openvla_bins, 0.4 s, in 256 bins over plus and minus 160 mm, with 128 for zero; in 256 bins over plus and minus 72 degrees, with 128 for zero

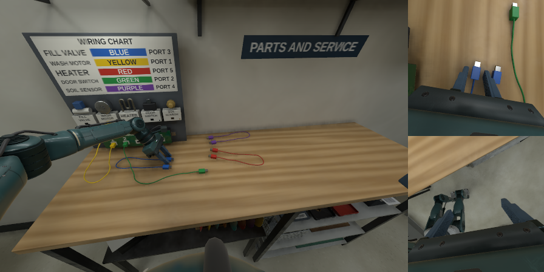R 391 75 211, 0 81 59, 100 4 -6, 110. L -176 107 655, 50 71 49, -3 59 -81, 34. Base. Head 4 36. Camera 488, 0 -81 -59

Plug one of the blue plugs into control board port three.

128 128 128 128 128 128 255 128 128 128 128 128 128 0 128 128 128 128 128
